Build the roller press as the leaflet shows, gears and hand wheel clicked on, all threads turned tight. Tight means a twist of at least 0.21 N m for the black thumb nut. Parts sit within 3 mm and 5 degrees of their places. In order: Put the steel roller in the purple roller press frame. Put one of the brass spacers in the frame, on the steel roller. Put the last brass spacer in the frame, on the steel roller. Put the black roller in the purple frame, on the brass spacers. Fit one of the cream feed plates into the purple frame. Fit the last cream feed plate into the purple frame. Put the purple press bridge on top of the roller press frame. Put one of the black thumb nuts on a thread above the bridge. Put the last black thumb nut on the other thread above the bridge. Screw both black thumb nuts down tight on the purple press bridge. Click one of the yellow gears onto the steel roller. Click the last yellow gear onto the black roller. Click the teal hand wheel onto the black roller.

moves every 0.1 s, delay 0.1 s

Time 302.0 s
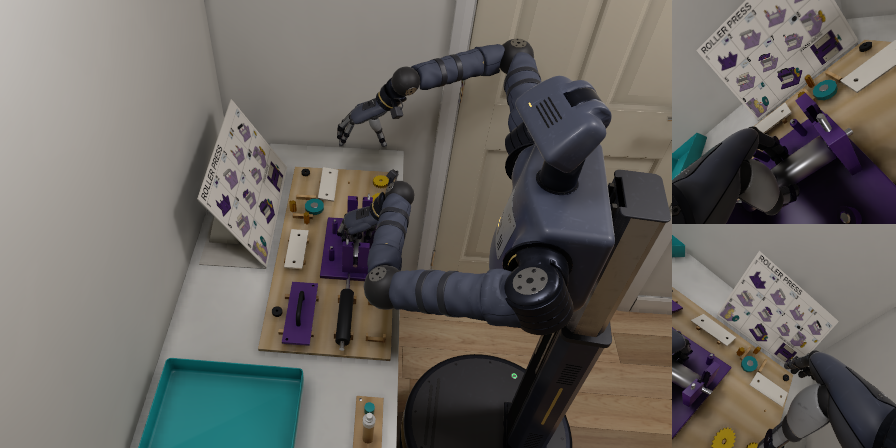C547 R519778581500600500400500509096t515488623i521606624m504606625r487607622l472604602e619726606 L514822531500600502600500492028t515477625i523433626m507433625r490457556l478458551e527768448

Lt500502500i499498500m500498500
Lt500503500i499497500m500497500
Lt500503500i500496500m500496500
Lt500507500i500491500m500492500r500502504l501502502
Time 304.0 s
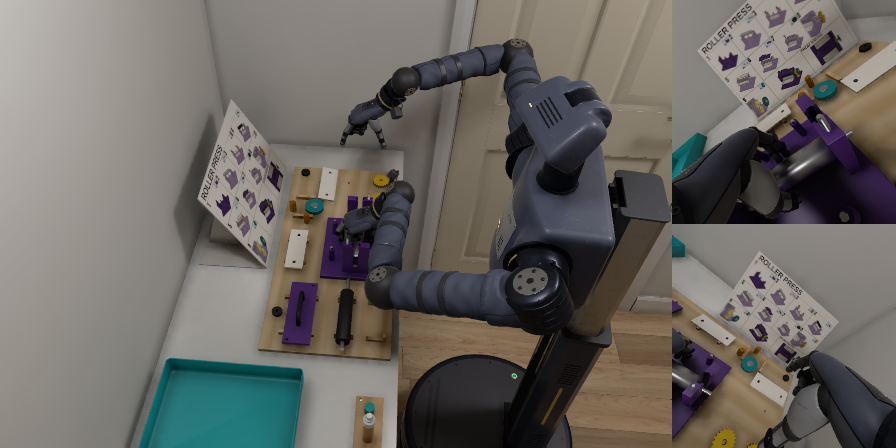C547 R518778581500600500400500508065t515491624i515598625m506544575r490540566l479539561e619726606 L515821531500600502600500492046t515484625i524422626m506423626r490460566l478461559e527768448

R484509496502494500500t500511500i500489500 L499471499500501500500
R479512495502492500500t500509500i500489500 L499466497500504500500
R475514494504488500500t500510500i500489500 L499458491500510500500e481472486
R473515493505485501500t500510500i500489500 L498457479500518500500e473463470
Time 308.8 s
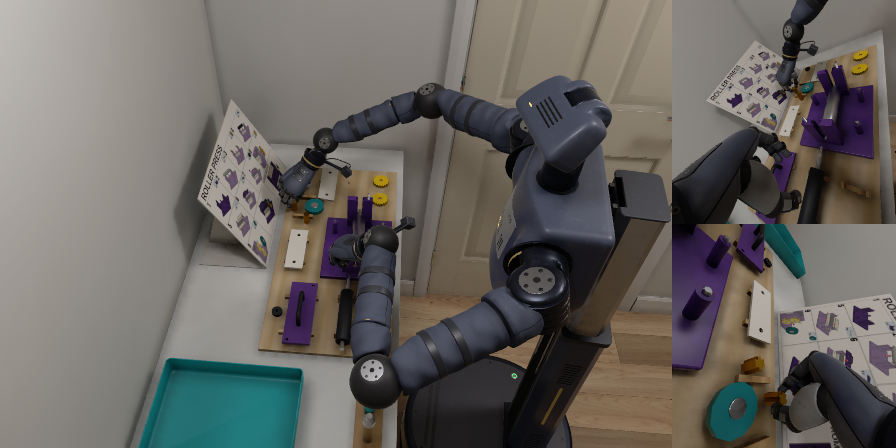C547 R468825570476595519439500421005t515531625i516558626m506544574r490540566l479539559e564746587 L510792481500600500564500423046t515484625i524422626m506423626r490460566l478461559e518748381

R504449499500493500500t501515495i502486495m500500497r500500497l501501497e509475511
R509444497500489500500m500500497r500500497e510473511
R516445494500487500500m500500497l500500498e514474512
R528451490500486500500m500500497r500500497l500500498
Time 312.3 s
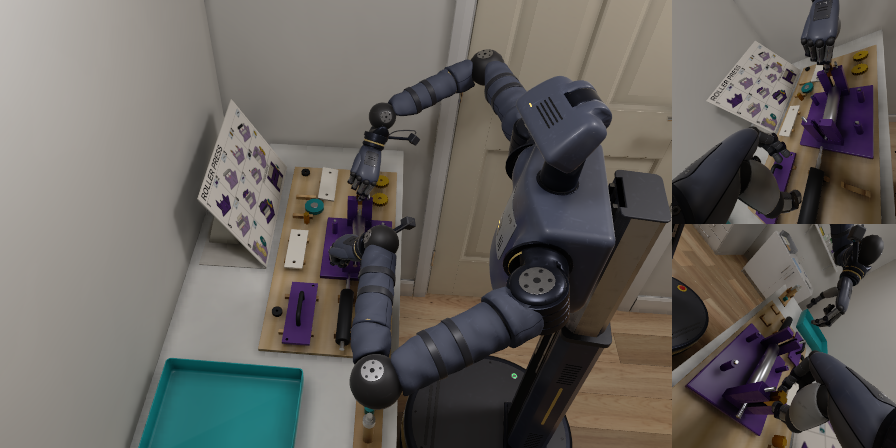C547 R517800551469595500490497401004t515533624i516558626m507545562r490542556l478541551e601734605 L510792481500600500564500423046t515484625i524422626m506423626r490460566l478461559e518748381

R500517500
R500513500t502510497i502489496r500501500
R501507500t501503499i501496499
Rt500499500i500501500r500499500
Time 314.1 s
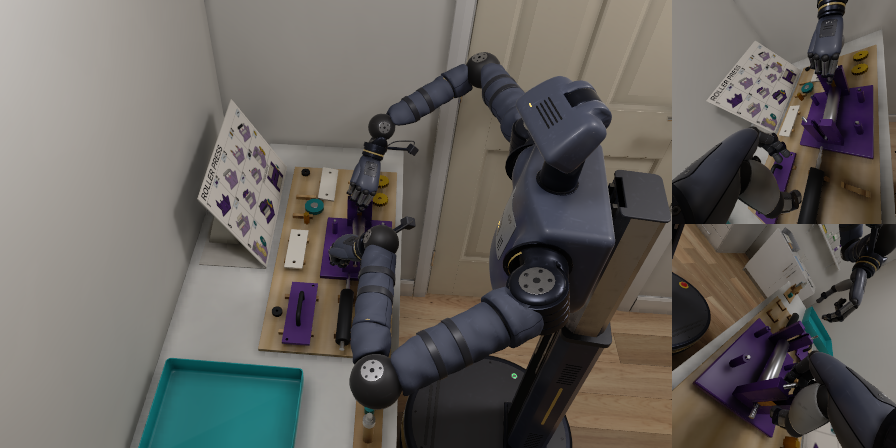C547 R517809551469595500490497401015t515526624i515568626m506544573r491541566l478540558e599735604 L510792481500600500564500423046t515484625i524422626m506423626r490460566l478461559e518748381

R500479500
R500472499500502500500
R497471500500505500500t500497500i500503499
R484480502501515502500
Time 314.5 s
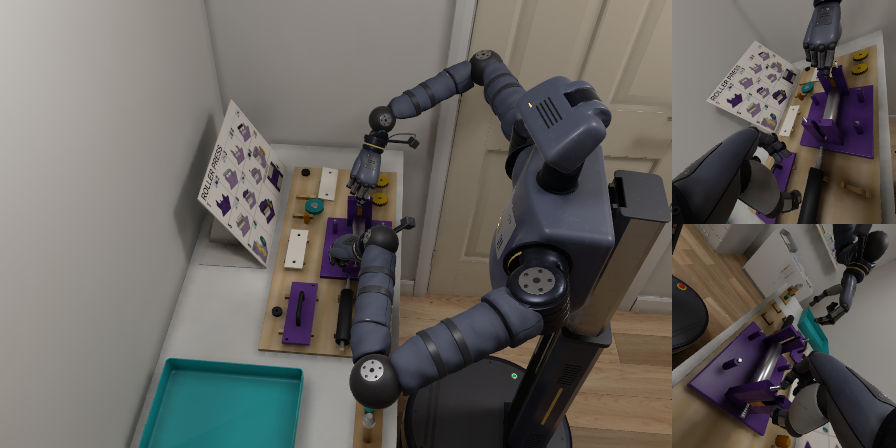C547 R517801551469595500489497401014t515526624i515568626m507544574r491540566l479539559e601733605 L510792481500600500564500423046t515484625i524422626m506423626r490460566l478461559e518748381

R470492504502525503500i500502500
R468502504503528504500e485493498
R472507503503527504500
R475509501503527504500
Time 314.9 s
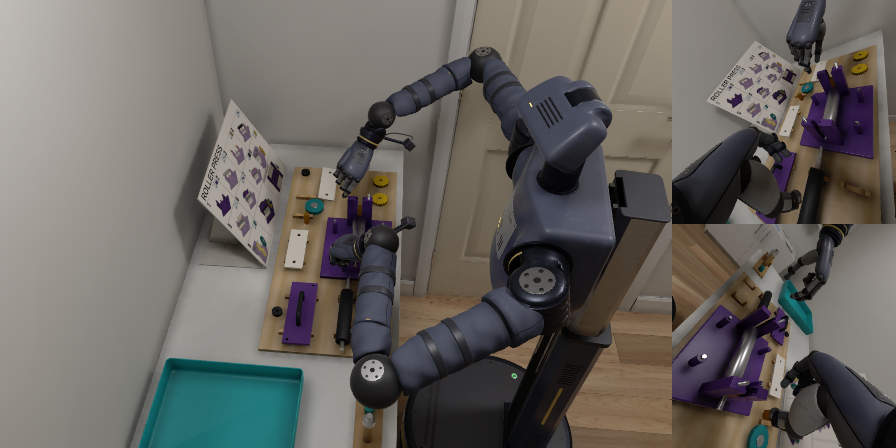C547 R508795553468594511464498407019t515524624i515570625m507544574r491540566l479539559e598730604 L510792481500600500564500424046t515484625i524422626m506423626r490460566l478461559e518748381

R476510501503527504500e481513495 Le500501500
R476511502504527504500e479524493
R473514504505530503500e469523488
R468516504505534503500
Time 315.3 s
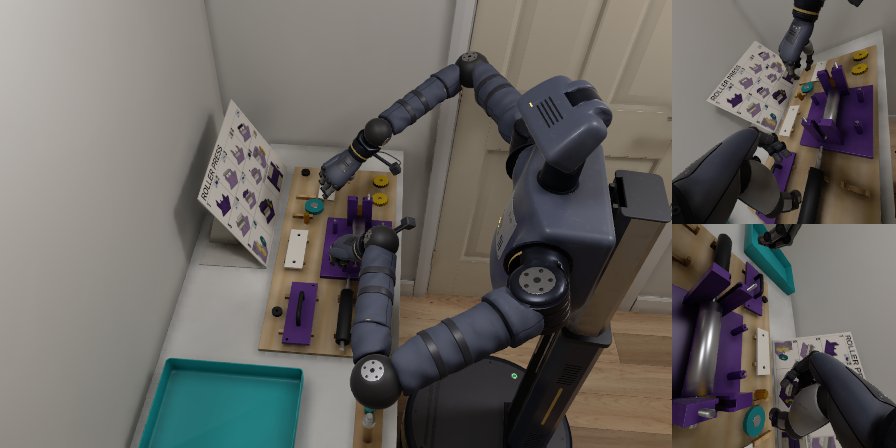C547 R497799554471592527430499429019t515524624i515570625m507544574r491540566l479539559e589735602 L510792481500600500564500424046t515484625i524422626m506423626r490460566l478461559e518748381

R465519503506534503500
R465524503506532502500
R474524502504523501500
R486521502503512501500
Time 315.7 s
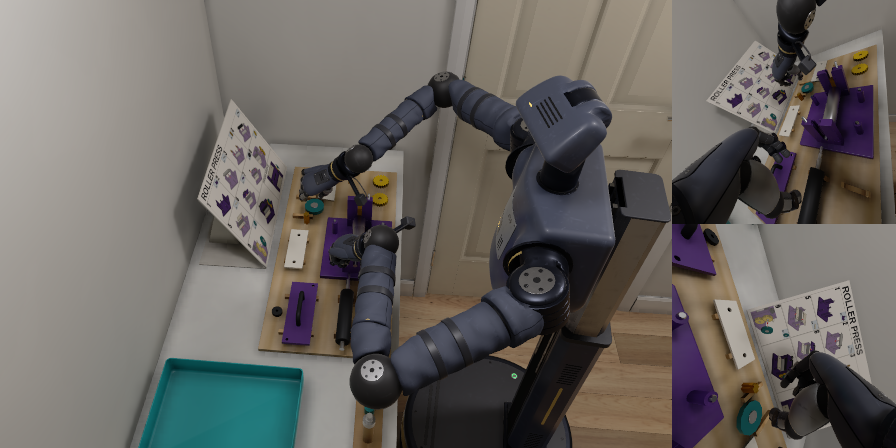C547 R482808557488588546403500476019t515524624i515570625m507544574r491540566l479539559e570744592 L510792481500600500564500424046t515484625i524422626m506423626r490460566l478461559e518748381

R495515502
R499508501
R501504500500500500500
hold
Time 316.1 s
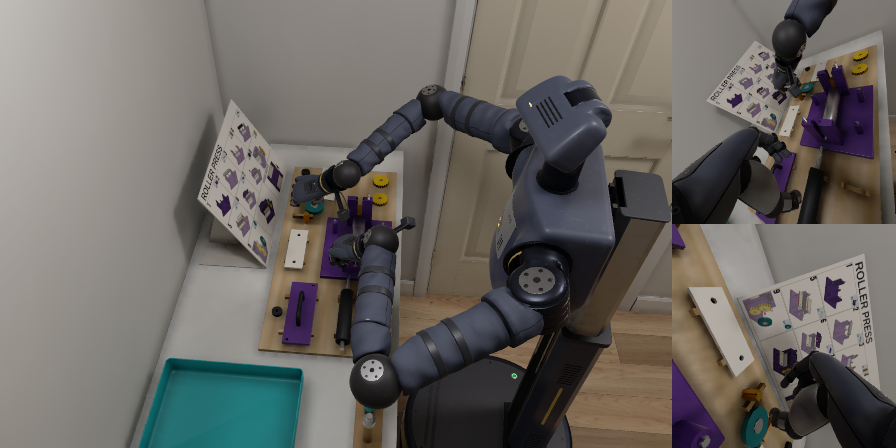C547 R478815558493587549401500486019t515524624i515570625m507544574r491540566l479539559e565749587 L510792481500600500564500423046t515484625i524422626m506423626r490460566l478461559e518748381

hold
hold
R500508500e497500498
R500517500
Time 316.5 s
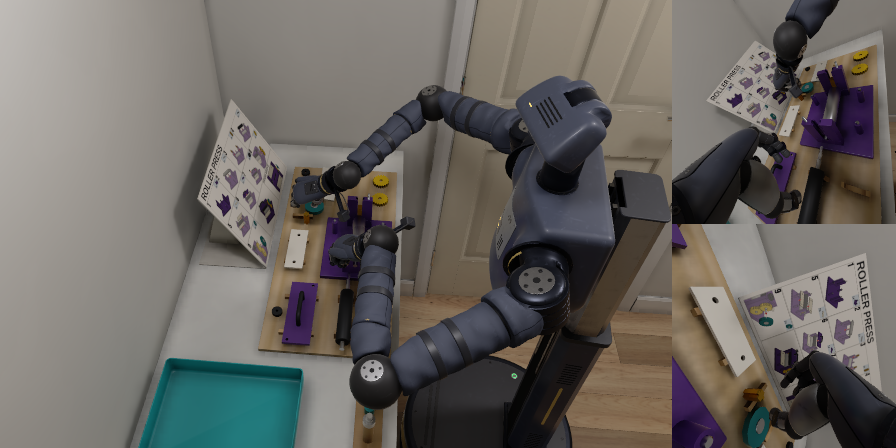C547 R478815557493587549401500486019t515524624i515570625m507544574r491540566l479539559e565749587 L510792481500600500564500423046t515484625i524422626m506423626r490460566l478461559e518748381

R499520500
R500520500t500504500i500495500
R500516500t500505500
R501511500i500494500
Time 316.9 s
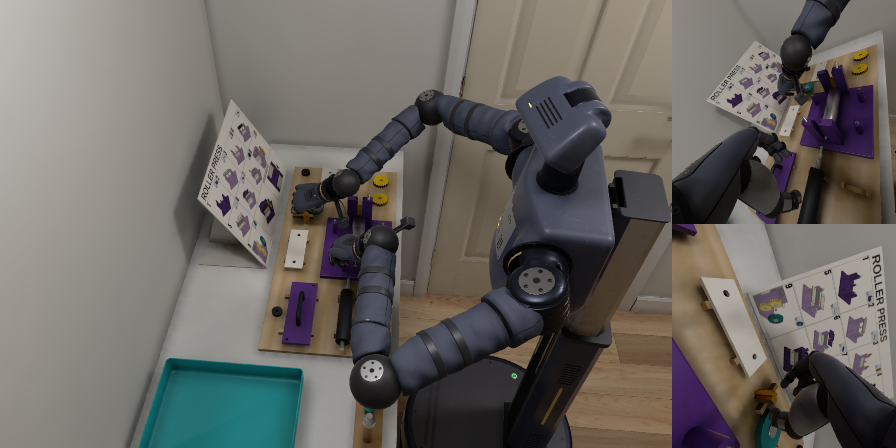C547 R478822558493587549401500486019t515524624i515570625m507544574r491540566l479539559e564752585 L510792481500600500564500424046t515484625i524422626m506423626r490460566l478461559e518748381

R500505500t500504500i500494500
R500502500t500503500i500494500
Rt500503500i501494500
Rt500503500i501494500
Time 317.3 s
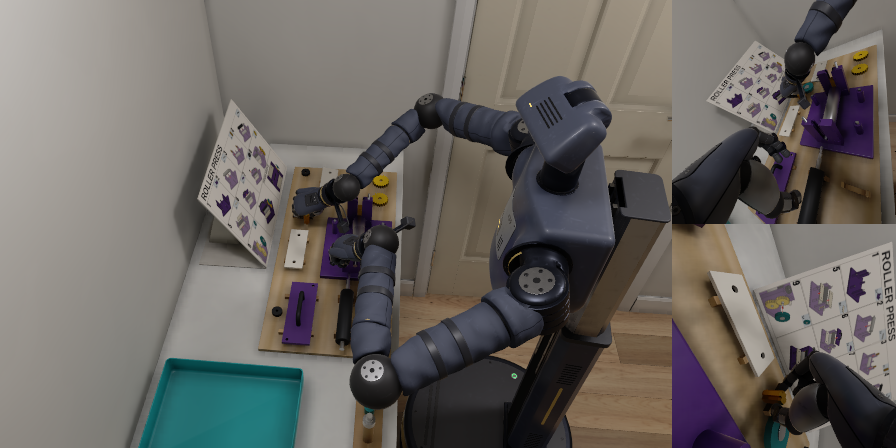C547 R478826558493587549401500486008t515530624i515562626m507544574r491540566l479539559e564754584 L510792481500600500564500424046t515484625i524422626m506423626r490460566l478461559e518748381

Rt500504500
Rt500502499i500496498
R500498500t501508498i501491497m500500498r499500498l500501499
R500489500t501513496i502487495m500500497r499500497l500500497
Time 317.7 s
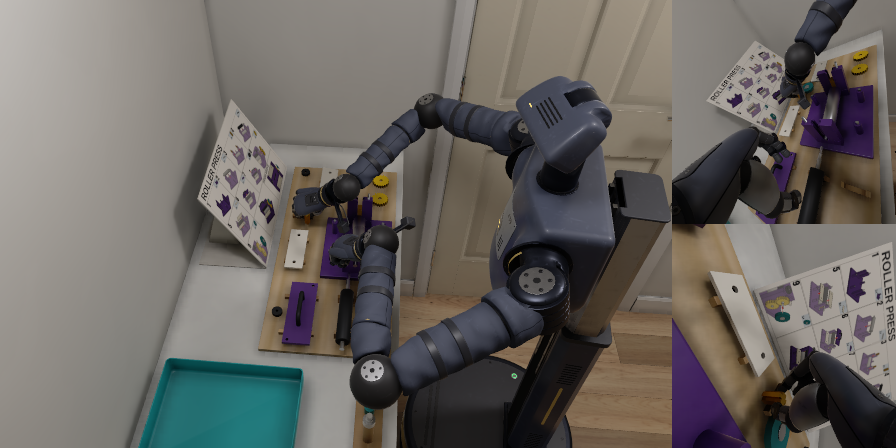C547 R478826558493587549401500486006t515531625i516558626m507544574r491540566l479539559e564754585 L510792481500600500564500423046t515484625i524422626m506423626r490460566l478461559e518748381

R500477500500497500500t501515495i502487495m500500497l501500497
R502463499500491500500t501515495i502486495m500500497r500500497l501500497
R504451497500485500500m500500497r500500497e514470518
R506444494500479499500m500500497l500500498
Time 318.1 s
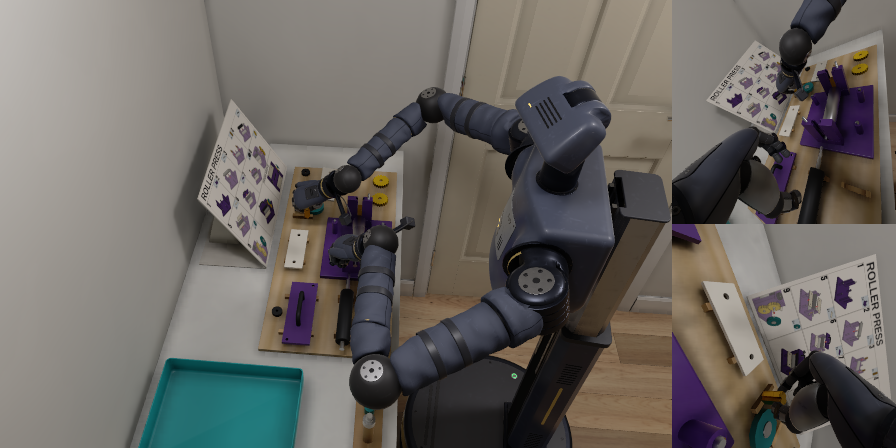C547 R478817557490587549402500480004t515532624i516557625m507544570r490540563l479539556e566749588 L510792481500600500564500423046t515484625i524422626m506423626r490460566l478461559e518748381

R510444490500475499500m500500497r500500497l500500498
R517448481500472500500
R523455472500469500500m500500497r500501497l500501498
R528467464500468500500e519479511
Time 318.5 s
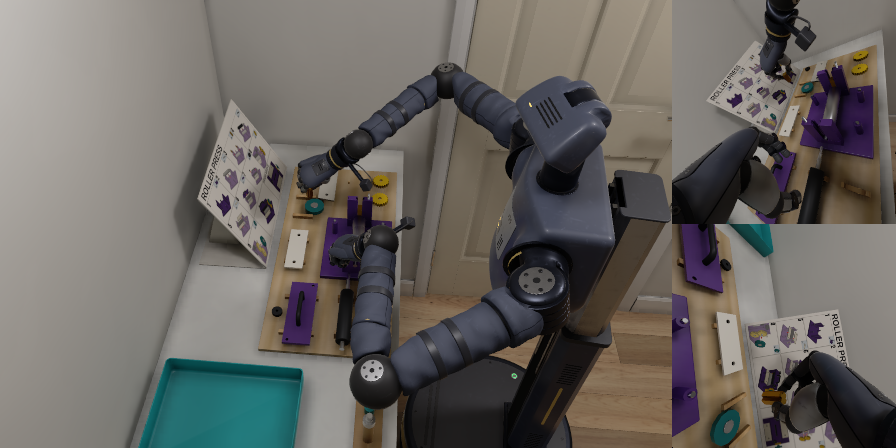C547 R482793552473586542416500446004t515532624i516558626m507544567r490540559l479539554e576736596 L510792481500600500564500423046t515484625i524422626m506423626r490460566l478461559e518748381

R532478458500467499500t502514496m500500497r500501498l500501498
R535487455500468499500
R535494454499470499500
R535500453499472499500m500501499r500501499l500501499
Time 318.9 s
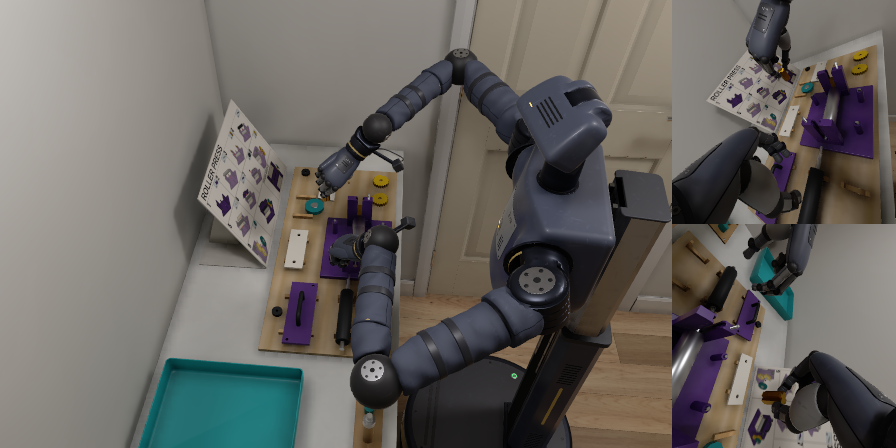C547 R496782534456586526451501413004t515532624i516557626m507544564r490541557l478541551e583729599 L510792481500600500564500423046t515484625i524422626m506423626r490460566l478461559e518748381

R534506454499475499500
R530515459500481499500
R524521468500487500500e488507495
R514521481
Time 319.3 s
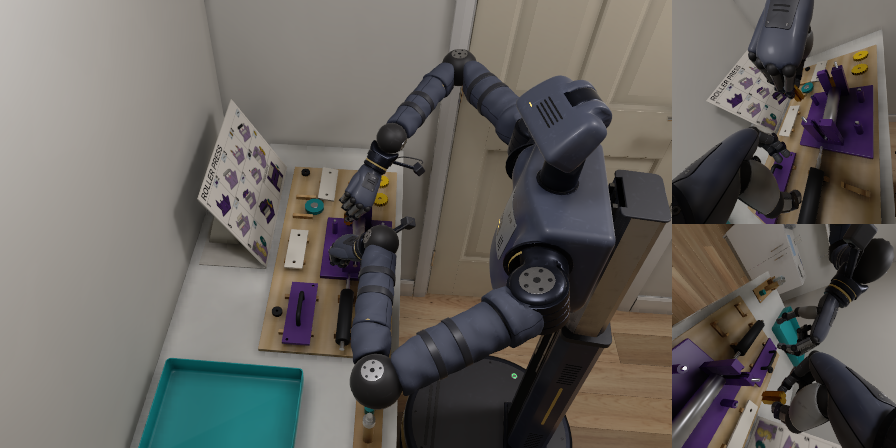C547 R510784514450586508485501401004t515532624i516557626m507545563r490542556l478542551e581730599 L510792481500600500564500424046t515484625i524422626m506423626r490460566l478461559e518748381

R506517492499498500500
R502511498
R500506500500500499500
hold
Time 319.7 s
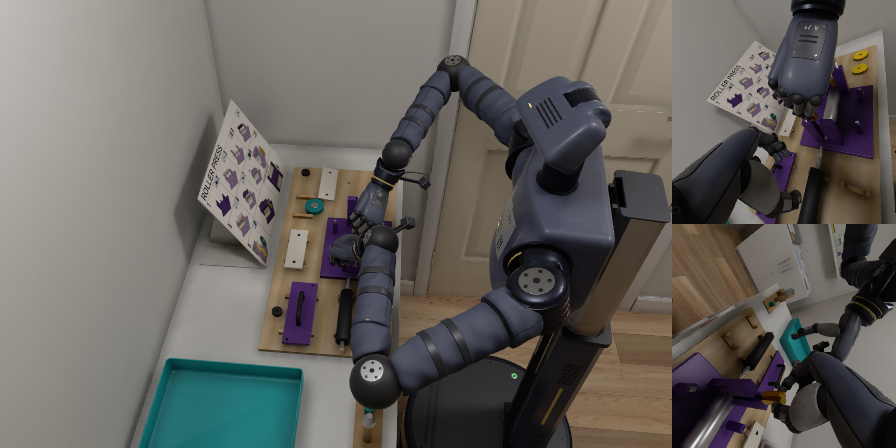C547 R514792509450586504491500400004t515532624i516557626m507545563r490542556l478542551e578733598 L510792481500600500564500423046t515484625i524422626m506423626r490460566l478461559e518748381

hold
hold
hold
R500502500498500500500
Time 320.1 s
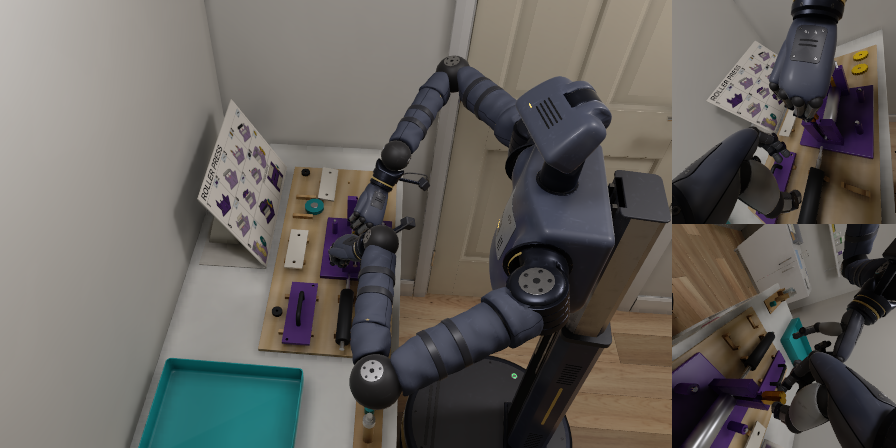C547 R514793509451587505491500400004t515532624i516557626m507545563r490542556l478542551e578733597 L510792481500600500564500423046t515484625i524422626m506423626r490460566l478461559e518748381

R500505499496500501500
R500508499
R500509499499499500500
R500507499
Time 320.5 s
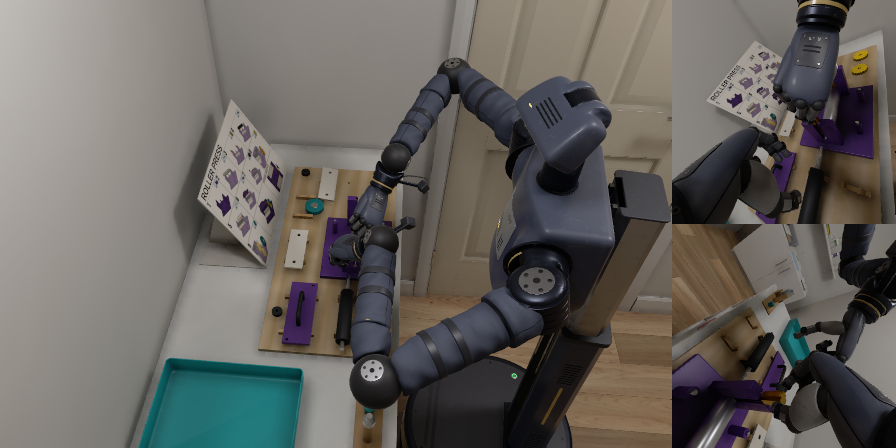C547 R514795509450587502491497400004t515532624i516557626m507545563r490542556l478542551e579735598 L510792481500600500564500423046t515484625i524422626m506423626r490460566l478461559e518748381

R500504500500500500500
hold
hold
hold
R500508500
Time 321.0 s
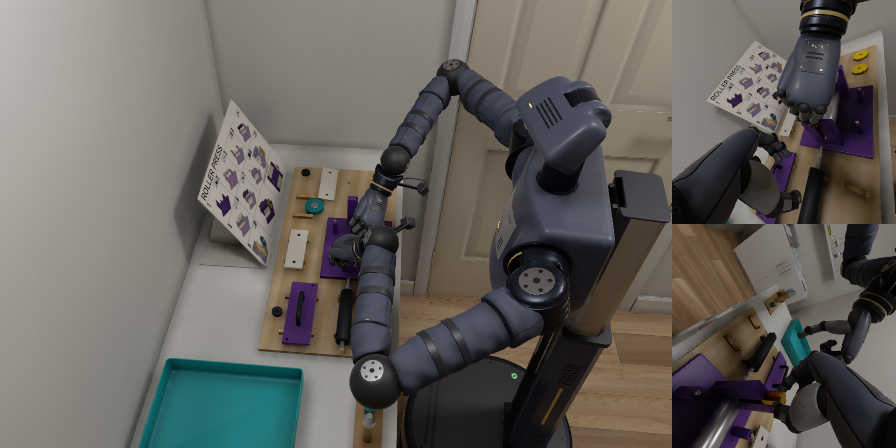C547 R514797509450587501492497400004t515532624i516557626m507545563r490542556l478542551e579736597 L510792481500600500564500423046t515484625i524422626m506423626r490460566l478461559e518748381

R500516499
R500519500
R500518500
R501515500
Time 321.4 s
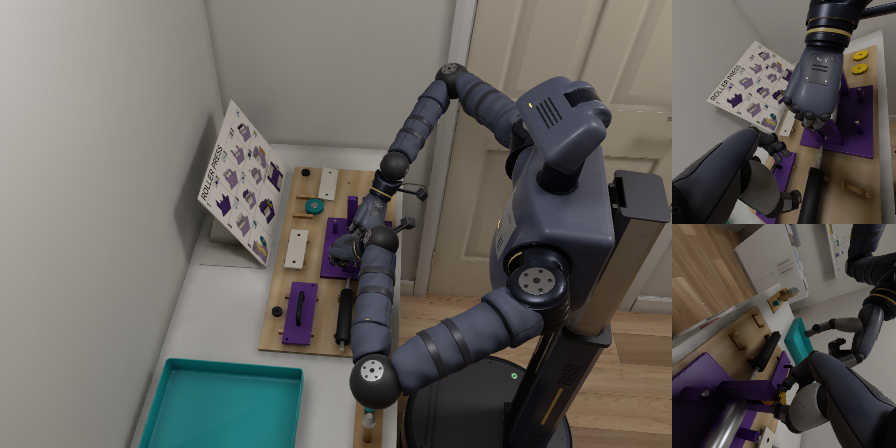C547 R513803509450587501492497400005t515532624i516557626m507545563r490542556l478542550e578739597 L510792481500600500564500424046t515484625i524422626m506423626r490460566l478461559e518748381

R501512500t501511497i502489496r500501500
R500507500t500504499i500496499
Rt500499500i500501500r500499500
Rt500498500i500502500r500499500
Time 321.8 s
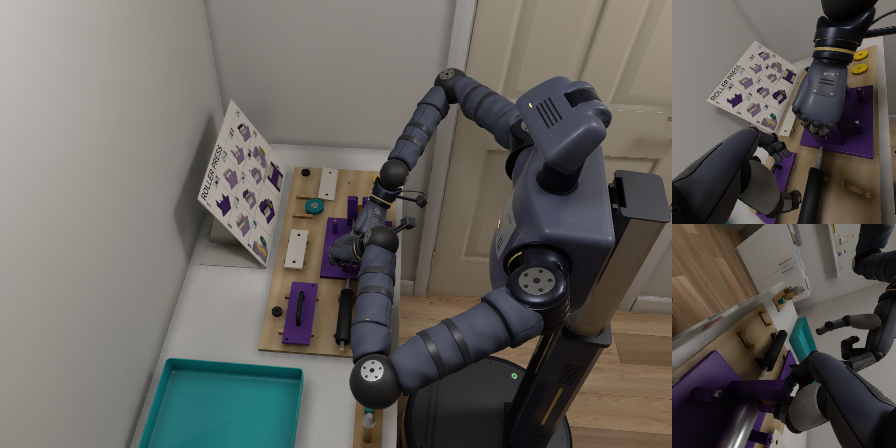C547 R514808509450587501492497400005t515532624i516558626m507545563r490543556l478542550e578742596 L510792481500600500564500423046t515484625i524422626m506423626r490460566l478461559e518748381

Rt500497500i500503500
Rt500496500i499504500
Rt500496500i499508500m500498503r500500503l501498502
Rt500498500m500499503r500499503l501498505
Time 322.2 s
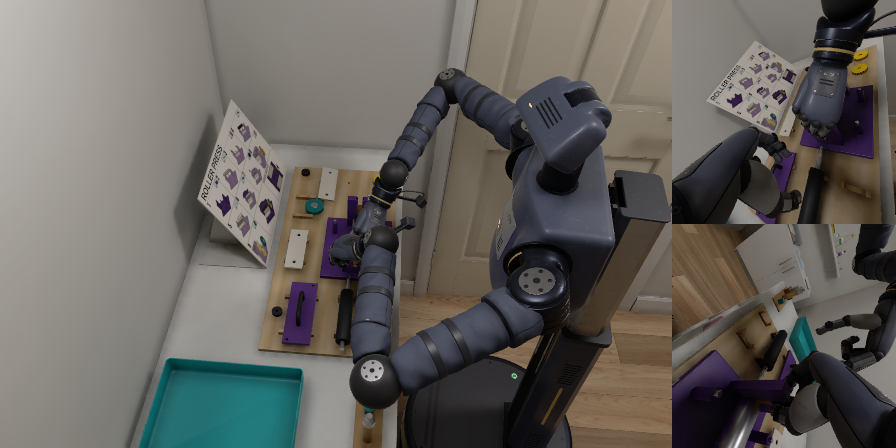C547 R514808509450587501492497400009t515529624i516560626m507545563r490542556l478542550e578742596 L510792481500600500564500423046t515484625i524422626m506423626r490460566l478461559e518748381

Rm500499507r500499507l500499504
Rm500500504l500499506
hold
Rm499500502r500500502l501500504
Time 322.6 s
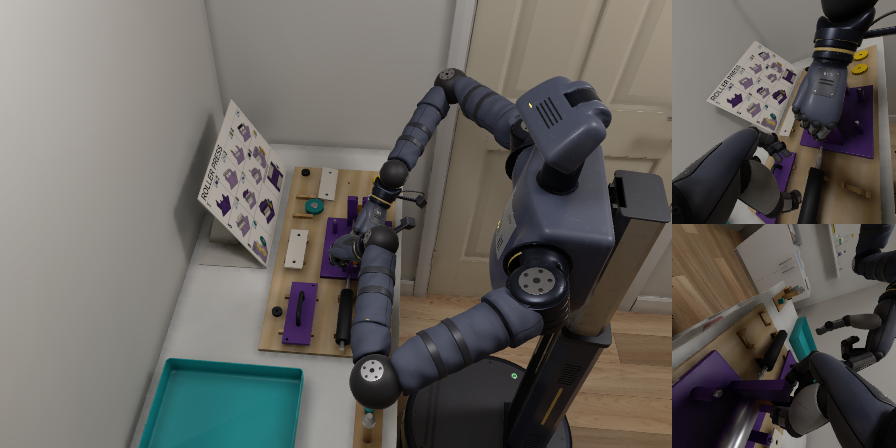C547 R514808509450587501492497400015t515526624i515568626m507544569r490540563l478539556e578742596 L510792481500600500564500423046t515484625i524422626m506423626r490460566l478461559e518748381

Rr500500502
Rm500500502
Rm500500502r500500501
R500498500m500500502 L500501499500499500500t500503500i500497500m500496500
R500489500m500500502 L498507495500494500500i500496500
